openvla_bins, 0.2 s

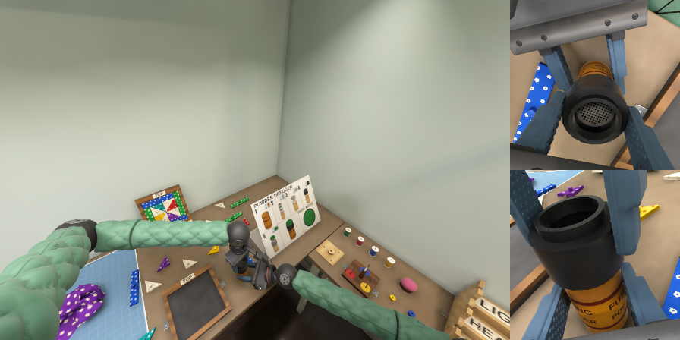R -60 452 761, -91 15 40, 27 -53 81, 47. L -61 403 729, 0 84 55, -66 42 -63, 56. Base. Camera 1644, 0 -84 -55

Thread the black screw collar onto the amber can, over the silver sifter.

128 128 128 128 128 128 87 128 128 128 128 145 139 111 128 128 128
